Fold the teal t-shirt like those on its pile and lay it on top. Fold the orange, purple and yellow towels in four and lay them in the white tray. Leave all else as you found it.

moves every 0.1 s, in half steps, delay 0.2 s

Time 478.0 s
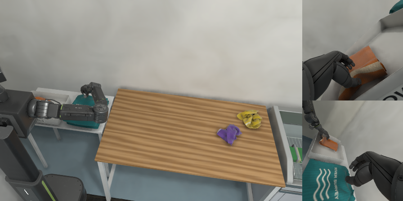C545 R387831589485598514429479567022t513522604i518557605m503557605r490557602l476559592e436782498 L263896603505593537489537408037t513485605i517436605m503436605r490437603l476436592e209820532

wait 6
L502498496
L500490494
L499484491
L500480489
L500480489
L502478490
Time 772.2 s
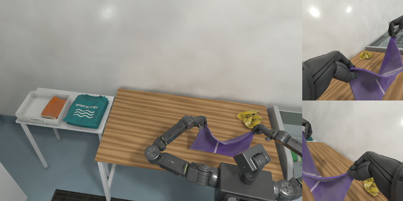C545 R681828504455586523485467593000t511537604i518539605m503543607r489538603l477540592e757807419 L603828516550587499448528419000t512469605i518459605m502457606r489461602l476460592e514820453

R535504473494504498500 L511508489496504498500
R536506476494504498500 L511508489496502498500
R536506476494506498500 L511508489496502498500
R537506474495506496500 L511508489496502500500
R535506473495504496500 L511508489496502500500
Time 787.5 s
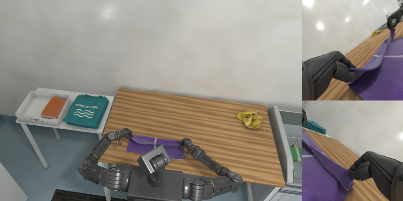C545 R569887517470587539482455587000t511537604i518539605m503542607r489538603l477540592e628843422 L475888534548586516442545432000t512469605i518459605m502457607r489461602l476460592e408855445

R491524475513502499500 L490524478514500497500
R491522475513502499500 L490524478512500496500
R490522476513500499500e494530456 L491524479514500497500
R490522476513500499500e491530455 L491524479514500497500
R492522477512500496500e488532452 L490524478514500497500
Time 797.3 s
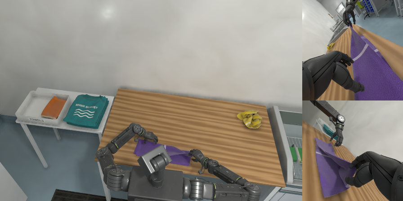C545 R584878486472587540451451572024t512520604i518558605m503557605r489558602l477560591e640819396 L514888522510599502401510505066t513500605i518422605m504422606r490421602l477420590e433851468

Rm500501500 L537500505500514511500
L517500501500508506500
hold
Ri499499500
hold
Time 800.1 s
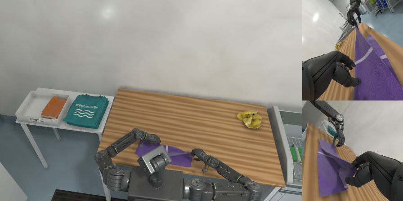C545 R587876486472589535446455571025t512520604i518557605m504558605r489558602l477560591e640815396 L521888517522597509403523488032t513484605i518439606m504439605r490439602l477437592e430854465

Ri500500499 L492502477505474478500
Rm499500500 L492502477505472478500i500498500
L492502477505472478500
L490502476505472478500
Ri500501501 L490502476505474478500
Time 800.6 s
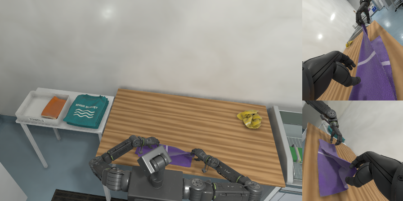C545 R587876486472589535446455571025t512520604i518557605m503558605r489558602l477560591e640815396 L520888513534592518412538471029t513482605i518439605m504440605r490439602l477437592e423859456

L490502476507474479500
L492502477507474479500
Ri499500500m501499499 L492502477507472479500
L492504477507472479500
L497512475508476480500
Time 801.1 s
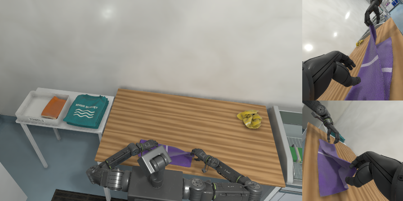C545 R587876486472589535446455571025t512520604i518558605m503559606r489558602l477560591e640815396 L519888509543586528425551458030t513482605i518439605m504440605r490439602l477437592e420866444

L503522473512478481500
Rm500499500 L506530470514480482500
L509532469516482483500
L510534470518482484500
L510534470518482482500
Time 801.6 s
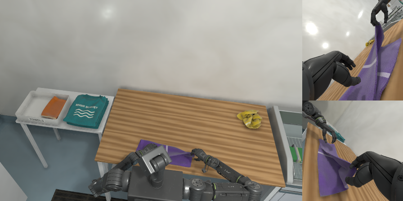C545 R587876486472589535446455571025t512520604i517558605m503558605r489558602l477560591e640815396 L520890504549577542441564451030t513482605i518439605m504440605r490439602l477437592e425877428

L510534470518480482500
L511534468518480482500
Ri500500501 L511534468518482484500
L512532470515482485500
L511526483511488489500
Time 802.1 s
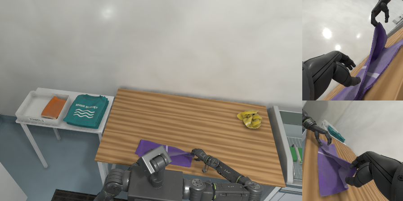C545 R587876486472589535446455571025t512520604i517558605m503558605r489558602l477560591e640815396 L523896498551564557456577453030t513482605i518439605m504440605r490439602l477437592e435884410

Rm501498500 L512520496
Ri500501499 L507512503
hold
Rm500499499
L498502499
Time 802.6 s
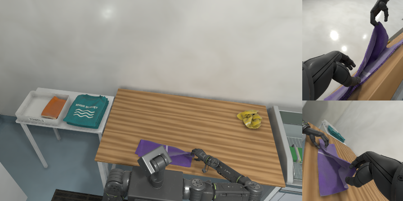C545 R587876486472589535446455571024t512520604i518557606m504558606r489558602l477560591e640815396 L526900497551558564464582455030t513482605i518439605m504440605r490439602l477437592e444886402

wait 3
L503506503
L508508508
L511510511
Ri500501501 L512510514501500498500
Rm500499500 L508508516
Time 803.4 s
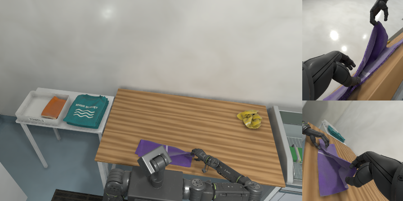C545 R587876486472589535446455571025t512520604i518558605m503558605r489558602l477560591e640815396 L526900497551558564464582455030t513482605i518439605m504440605r490439602l477437592e445886403

L504506517
L501502518
L501502518
L501502518
L501502518t499502500
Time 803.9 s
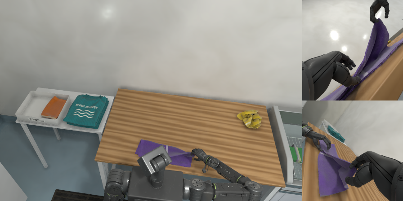C545 R587876485472589535446455571025t512520604i518558606m503558605r489558602l477560591e640815396 L528901500551557564465582455029t513481605i518439605m504440605r490439602l477437592e447887407

L500502520
Ri500500499 L499504519
L488502514
L476502510t499502500
L467502506t499503500
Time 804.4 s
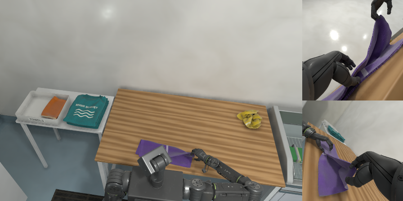C545 R587876486472589535446455571025t512520604i518558606m503558605r489558602l477560591e640815396 L529901505551557564464582455029t513481604i518439605m504440605r490439602l477437592e448887411

L464502504
L462502504
L462502504
L461504505
Ri499501501 L461504505
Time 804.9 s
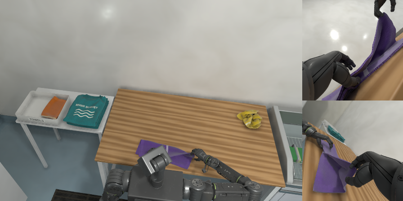C545 R587876486472589535446455571025t512520604i518558605m503558605r489558602l477560591e640815396 L524901506551557564464582455030t513482604i518439605m504440605r490439602l477437592e443886412

L461504505
L462502504
L462502504
L462502504
L462504504
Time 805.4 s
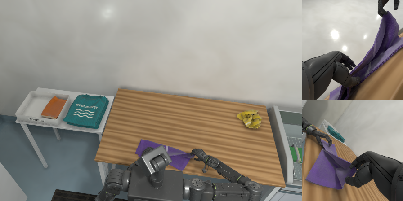C545 R587876486472589535446455571025t512520604i517558606m503558605r489558602l477560591e640815396 L516901508551557564464582455029t513482604i518439605m504440605r490439602l477437592e436884413

L462504504t499503501
L462502504
L461502505
Ri500500499 L463502506t499504500
L463504506
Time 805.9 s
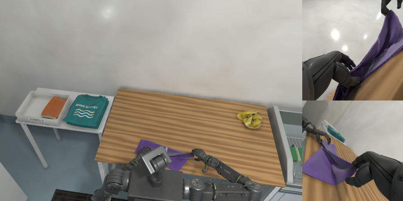C545 R587876486472589535446455571025t512520604i517558606m503558605r489558602l477560591e640815396 L509901508551557564464582455029t513481605i518439605m504440605r490439602l477437592e430882413

L464504504
Rm501500499 L464504504
L473502502
L482504501
Ri500500501
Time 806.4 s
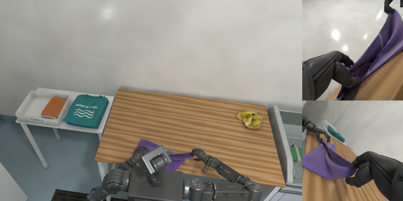C545 R587876486472589535446455571025t512520604i517558605m503558605r489558602l477560591e640815396 L502901510551557564465582455030t513482604i518439605m504440605r490439602l477437592e424879414

hold
Rm500499500
hold
Lt498504500
L498502499
hold
Ri500498499 Li500501500m500501500r500501500
Rt500504500i500494499m500496500r500496500l500495500 Lt499497501i500505500m500505500r500505500l500505500
L497502497499500502500t500496500
Ri500496500m500496500r500496500l500495500 L496500494497500503500t500496500i500505500m500505500r500505500l500505500
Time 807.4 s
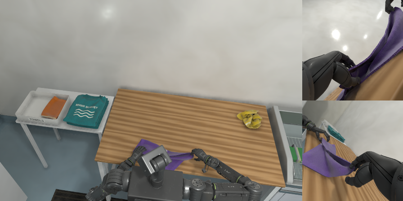C545 R587876486472589535446455571025t512520604i518558606m504558605r489558602l477560591e640815396 L500901510551557564465582455030t513482604i518439605m504440605r490439602l477437592e423879415

Rt500503500i500496500m500496500r500496500l500495500 L497498492t500495500i500505500m500505500r500505500l500505500
Rt500503500i500496500m500496500r500496500l500496500 L497496492497500503500i500505500m500505500r500505500l500505500
Rt500503500i500495500m500496500r500496500l500496500 L497496492497500503500t500496500i500506500m500506500r500505500l500506500
Rt500504500i499495500m500495500r500496500l500496500 L496496494497500503500t500495500i500506500m500506500r500505500l500506500
Rt500504500i499495500m500495500r500496500l500496500 L496498494497500503500t500495500i500506500m500506500r500505500l501506500
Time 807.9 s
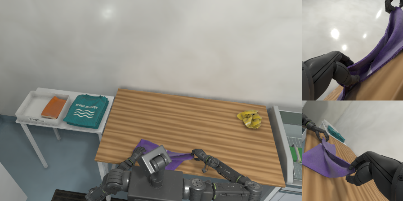C545 R587876486472589535446455571014t513525604i518552605m503552605r489553602l477552591e640815396 L500901509550559563463581454017t513476605i518447606m504447606r490447602l476445592e423878414

Rt500504500i500494500m500495500r500496500l500496500 L496500494t500495500i500506500m500506500r500505500l501506500
Rt500505500i500494500m500494500r500496500l500495500 Lt500494499i500507499m500506499r500505500l500506500
Rt500505500i500494499m500493499r500496500l500495500 Lt500493499i500508498m500507499r500505500l500506500
Rt499505500i500493498m500493499r500496500l500495500 Lt500495499i500508498m500507499r500506500l500506500
Rt499507500m500492499r500495500l500495500 Lt500496499m500507499r500506500l500505500
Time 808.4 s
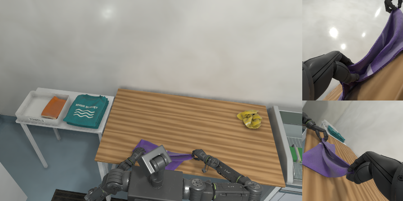C545 R587876486472589535446455571005t513529605i518545606m503547606r489547602l477547592e640815396 L500900508549561562462579452007t513473605i518453606m504454606r490454602l477454592e422878413

Rt500509497i499494498m501496498r500494500 Lt500496499i499507498
Rt502522491i498487495m501494497 Lt501486496m500505497
Rt505533483i497480490m501492495 Lt502473490i498512495m501508495
Rt506534481i496478489 Lt504462483i497518492m501511493
Rt505530483i495481490m500492495 Lt505462482i497519491
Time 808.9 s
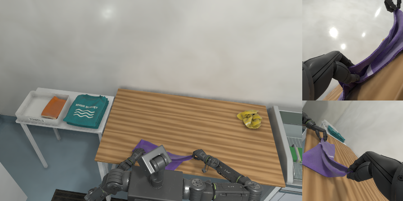C545 R587876486472589535446455571000t511532605i519544606m504539605r489539602l477540592e640815396 L500900508549561562462579452006t513476606i519457606m503458607r489461603l476460592e422878413

Lm500513493
Rt505527484i497481490 Lt504463481r500501499
Li497520490
hold
hold
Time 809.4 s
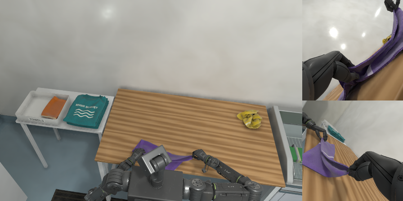C545 R587876486472589535446455571000t512538603i518542605m506540605r489538602l477540592e640815396 L500900508549561562462579452003t513472605i518457606m505457607r489461603l476460592e422878413

R480488500 Li497520490
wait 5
R481490505
hold
R478490506
R479490504
R479490504e499502497
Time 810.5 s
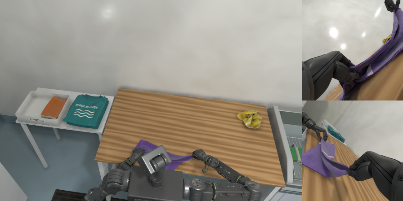C545 R587876486472589535446455571000t512538603i518541605m506540605r489538602l477540592e640815396 L500900508549561562462579452003t513472605i518456606m505457607r489461602l476460592e422878413

R481490505e500502496
R481492503e500502496
Re499500497
R480490502e499500497 L498500499
R474488504496502500500e498500499 L496492500496500500500
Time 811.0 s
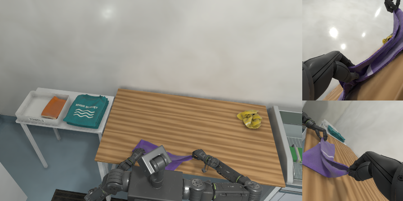C545 R587877486472589535446455571000t512538603i518541605m506540605r489538602l477540592e640816397 L500900508549561562462579452003t513472605i518456606m505457607r489461602l476460592e422878412

R472484506493504501500e498500499 L496482500490500502500
R469482507493506501500e497502501 L495472502488498504500
R467484506491506501500e497502501 L494470500487498505500
R465486505490508502500e497504501 L494468500487500505500
R463488506492508503500e498526495 L493468501487500505500e511504505
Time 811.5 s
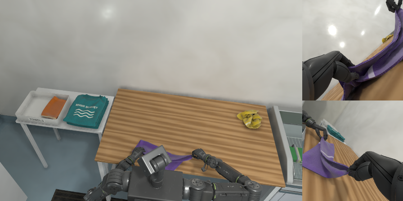C545 R586876487472590533447457573000t512538603i518541605m506540605r489538602l477540592e640816397 L499897508548565559461576448003t513472605i518456606m505457607r489461602l476460592e421878413

R458490508494504504500e493550491 L493470501485500505500e513502510
R466492510494506504500e487584475 L493470501488500504500e515504511
R474492511494508504500e470636457 L493472501488500504500e516506513
R490492509494514504500e450668442 L494470500487500505500e518508514
R505492504494518504500e437664443 L494470500485498505500e518508518
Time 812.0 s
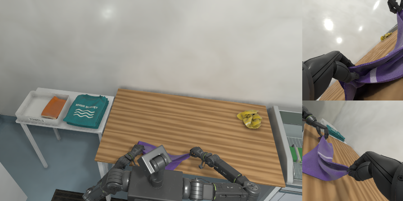C545 R581874489470591528449460576000t512538603i518541605m506540605r489538602l477540592e640821398 L498890508545572553458569441003t513472605i518457606m505457607r489461602l476460592e419876414

R512494503493518501500e439626459 L494468500485498505500e518508520
R506496502495512502500e455578477 L494478500e518510518
Le521512513
R495500502498504499500 L496498500
hold
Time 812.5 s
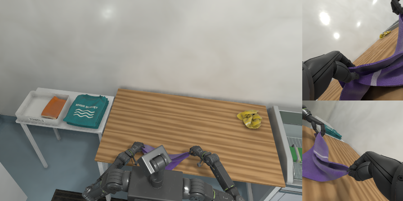C545 R581872490470591527457462582000t512538603i518541605m506540605r489538602l477540592e629851392 L498884508542578546457562435003t513472605i518457606m505457607r489461602l476460592e418875417

hold
hold
R494500500
hold
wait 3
Rt500502498i499503500m499507500r501506500l499505500
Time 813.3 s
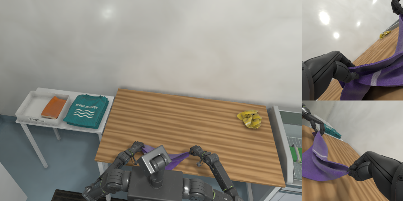C545 R581872490471592527458462582000t512538603i518541605m506540605r489538602l477540592e628853392 L498884509542578546457562434003t513472605i518457606m505457607r489461602l476460592e418875417

Rt497483501i499506501l498507501
Rt496476503r501507501l496511503
Rt497474503i499506501m499513505r501513504l497511502
Rt497473500i500506501m499514505r500513504l498512501
R491502501i500506500m499514504r500514503l498512500
Ri500506500m500514502r500514502l499513500
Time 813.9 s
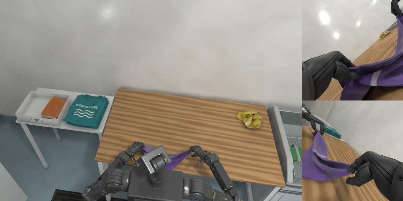C545 R581872490471592527458462582021t508516606i518549607m504551608r491550604l473552594e628853392 L498884509542578546457562434003t513472605i518457606m505457607r489461602l476460592e418875417

Ri500506500m500515502r500514501l500513499
Ri500503499m500515501r499514501l501513498
Ri500500499m500514500r499514499l502512497
Ri500498499m500512499r499514499l503511496
Rm500511498r499513498l504508497
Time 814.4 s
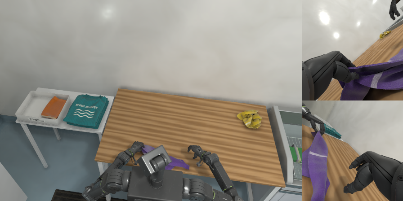C545 R581873490471592528458462582051t506501604i518556606m504574612r490571607l473572593e628854392 L498884509542578546457562434003t513472605i518457606m505457607r489461602l476460592e418875417

Rm500510498r499513497l502506497
Rm500510497r500510497
Rm500510497r500509496l499505498
Rm500509496r500509496
Rm500509496r499508496
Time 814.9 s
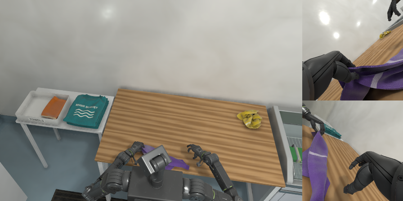C545 R581873490471592528458462582059t506501604i518554606m504591609r489590604l477580590e628854392 L498884509542578546457562434003t513472605i518457606m505457607r489461602l476460592e418875417

Rm500509496r499509495l499505497 L497502501 B499501500
Rm500509495r499507496l499505497 L500502504 B497501500
L501502507 B495502500
R494500498 L502502510 B494503499
R494500498l499504497 L504502512 B494503499
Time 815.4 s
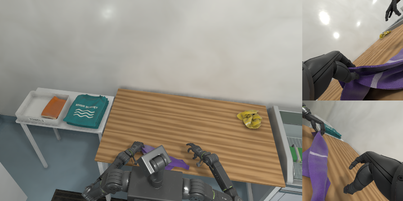C545 R581873490471592527458462582066t506501604i518554606m504604603r488603597l476586587e627854392 L498884509542578546457562434003t513472605i518457606m505457607r489461602l476460592e418875417

L506504518 B492504499
Rl499504497 L509504521 B491504499
L510502522 B490505499
Rl499504497 L510502524 B489505499
L511502526 B488506499
